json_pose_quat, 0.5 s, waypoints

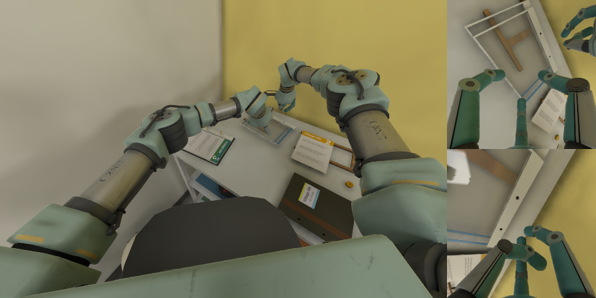R 706 -413 855, 21 -27 -94, 59 -73 34, 21, tips 0 28 101, 11 7 146, -12 7 147. L 591 -272 872, 37 -46 -81, 51 -63 59, 64, tips 0 40 146, 35 -19 147, -35 -20 147. Base. Head -8 51. Camera 103 -13 1339, 62 -9 -78, -14 -99 0
{"right": {"position": [0.706, -0.413, 0.855], "rotation": [0.164, 0.928, 0.330, 0.056], "gripper": 0.021, "thumb": [0.000, 0.028, 0.101], "index": [0.011, 0.007, 0.146], "middle": [-0.012, 0.007, 0.147]}, "left": {"position": [0.591, -0.272, 0.872], "rotation": [0.292, 0.896, 0.318, 0.103], "gripper": 0.064, "thumb": [0.000, 0.040, 0.146], "index": [0.035, -0.019, 0.147], "middle": [-0.035, -0.020, 0.147]}, "base": [0.000, 0.000, 0.000], "head": [-0.141, 0.889]}

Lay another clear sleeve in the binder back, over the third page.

{"right": {"position": [0.706, -0.412, 0.801], "rotation": [0.165, 0.928, 0.329, 0.059], "thumb": [0.000, 0.028, 0.102], "middle": [-0.012, 0.007, 0.146]}, "left": {"position": [0.590, -0.273, 0.816], "rotation": [0.290, 0.896, 0.319, 0.103], "gripper": 0.063, "middle": [-0.034, -0.019, 0.147]}}
